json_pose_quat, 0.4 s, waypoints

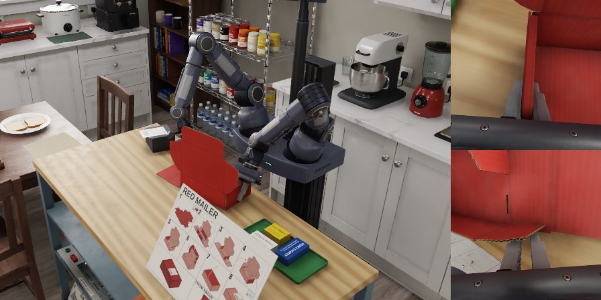R 418 -134 35, 2 59 -81, 22 -79 -57, 12. L 450 163 26, 55 10 -83, 17 -99 0, 9. Base. Camera 1497 1282 1075, -58 -66 -48, -76 65 2
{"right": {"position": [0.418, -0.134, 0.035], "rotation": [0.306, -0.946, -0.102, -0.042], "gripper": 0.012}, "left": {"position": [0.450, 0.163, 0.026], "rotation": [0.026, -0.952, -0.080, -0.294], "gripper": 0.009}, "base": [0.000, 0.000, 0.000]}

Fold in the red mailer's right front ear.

{"right": {"position": [0.456, -0.083, 0.038], "rotation": [0.306, -0.946, -0.102, -0.041]}, "left": {"position": [0.451, 0.163, 0.024], "rotation": [0.027, -0.950, -0.080, -0.302], "gripper": 0.000}}
